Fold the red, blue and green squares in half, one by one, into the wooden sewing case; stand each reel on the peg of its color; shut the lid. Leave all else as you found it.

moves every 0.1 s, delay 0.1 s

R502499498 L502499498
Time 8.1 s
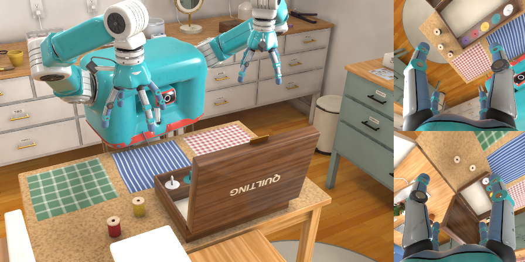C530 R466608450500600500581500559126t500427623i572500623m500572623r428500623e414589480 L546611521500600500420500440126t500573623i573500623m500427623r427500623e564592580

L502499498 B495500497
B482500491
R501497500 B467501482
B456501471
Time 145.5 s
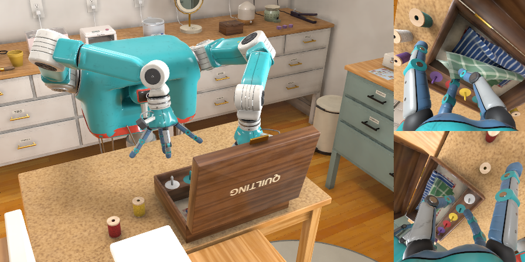C530 R479653479511597478473524593028t500479623i593500611m500521623r404500608e404590506 L539668491506600505526504404000t500506625i576500622m500494628r425500622e548607559

L495497506505498504500
L495499507505498504500
L495500507505498504500
L495501507506498504500
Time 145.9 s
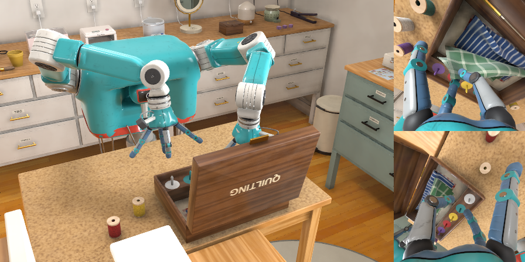C530 R479653479511597478473524593028t500479623i593500611m500521623r404500608e404590506 L536667495500599512529512405000t500506625i576500622m500494628r425500622e548608558

L494502507506498504500
L494502507506498504500
L495501507505498504500
L495501507505498503500
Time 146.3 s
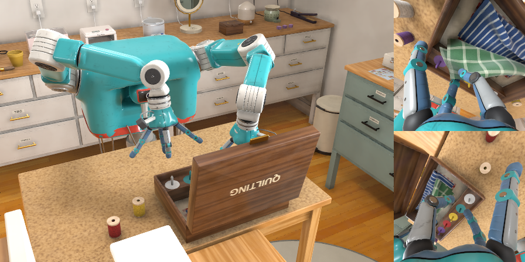C530 R479653479511597478473524593028t500479623i593500611m500521623r404500608e404590506 L533667498494598521530522407000t500506625i576500622m500494628r425500622e548609558

L495501507505498503500
L495501506505499503500
L497500503
hold
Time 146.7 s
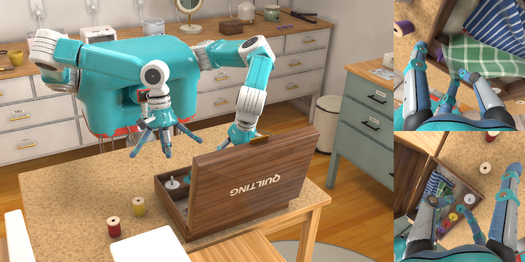C530 R479653479511597478473524593028t500479623i593500611m500521623r404500608e404590506 L531668501489596527531529410000t500506625i576500622m500494628r425500622e548610558

hold
hold
hold
hold
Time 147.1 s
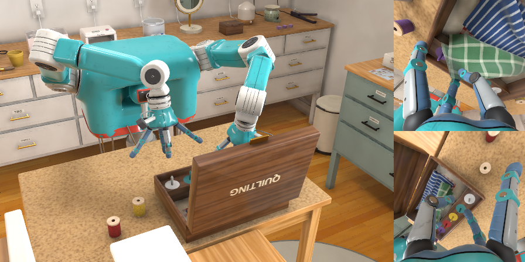C530 R479653479511597478473524593028t500479623i593500611m500521623r404500608e404590506 L530668501489596527531529410000t500506625i576500622m500494628r425500622e548610557

hold
hold
hold
hold
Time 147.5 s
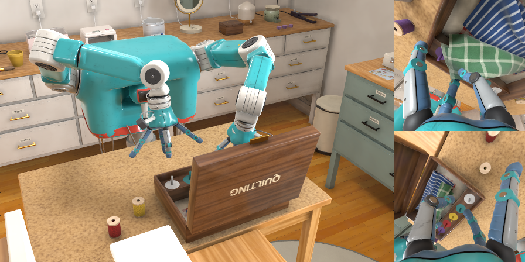C530 R479653479511597478473524593028t500479623i593500611m500521623r404500608e404590506 L530668501489596527531529410000t500506625i576500622m500494628r425500622e548610558

hold
hold
hold
hold
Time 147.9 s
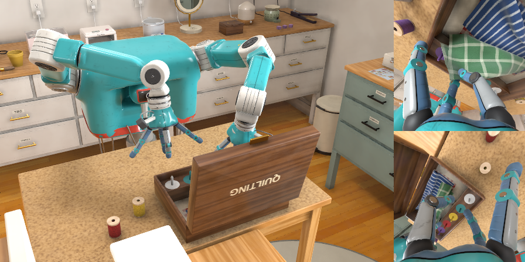C530 R479653479511597478473524593028t500479623i593500611m500521623r404500608e404590506 L530668501489596527531529410000t500506625i576500622m500494628r425500622e548610557

hold
hold
hold
hold
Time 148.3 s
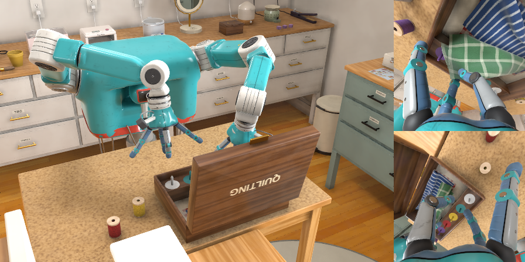C530 R479653479511597478473524593028t500479623i593500611m500521623r404500608e404590506 L530668501489596527531529410000t500506625i576500622m500494628r425500622e548610558

hold
hold
hold
hold
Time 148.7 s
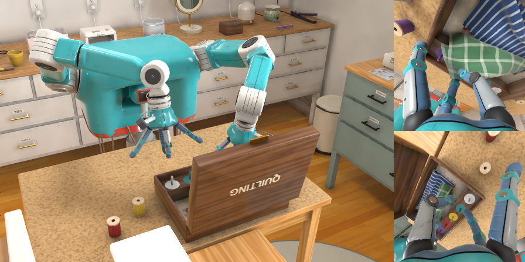C530 R479653479511597478473524593028t500479623i593500611m500521623r404500608e404590506 L530668501489596527531529410000t500506625i576500622m500494628r425500622e548610558

hold
hold
hold
hold
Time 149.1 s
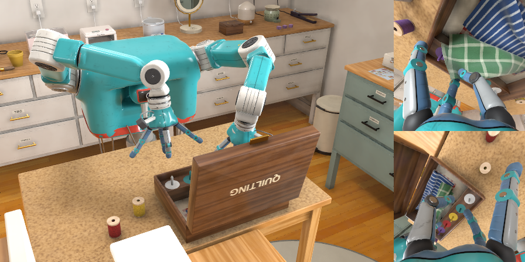C530 R479653479511597478473524593028t500479623i593500611m500521623r404500608e404590506 L530668501489596527531529410000t500506625i576500622m500494628r425500622e548610558

hold
hold
hold
hold
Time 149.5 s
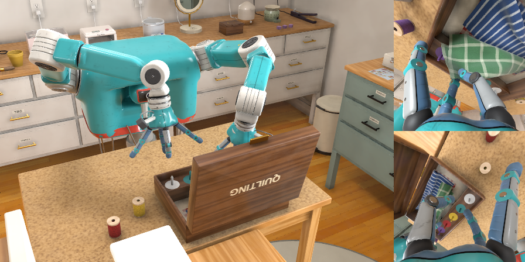C530 R479653479511597478473524593028t500479623i593500611m500521623r404500608e404590506 L530668501489596527531529410000t500506625i576500622m500494628r425500622e548610558

hold
hold
hold
hold
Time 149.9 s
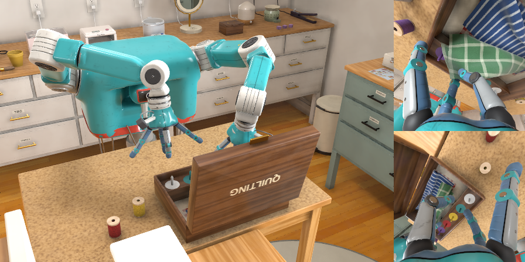C530 R479653479511597478473524593028t500479623i593500611m500521623r404500608e404590506 L530668501489596527531529410000t500506625i576500622m500494628r425500622e548610558

hold
hold
hold
hold
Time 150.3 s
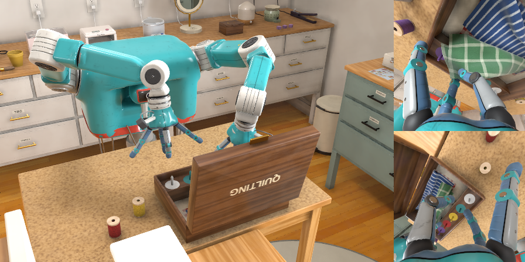C530 R479653479511597478473524593028t500479623i593500611m500521623r404500608e404590506 L530668501489596527531529410000t500506625i576500622m500494628r425500622e548610558

hold
hold
R500499499
hold
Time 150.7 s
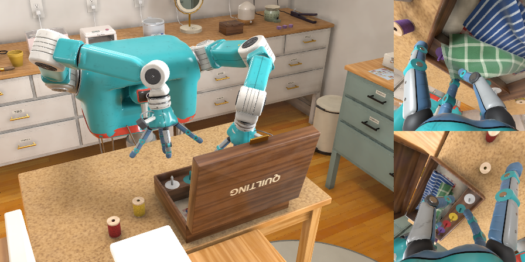C530 R479653479511597478473524593028t500479623i593500611m500521623r404500608e404590506 L531668501489596527531529410000t500506625i576500622m500494628r425500622e548610558

hold
hold
hold
hold
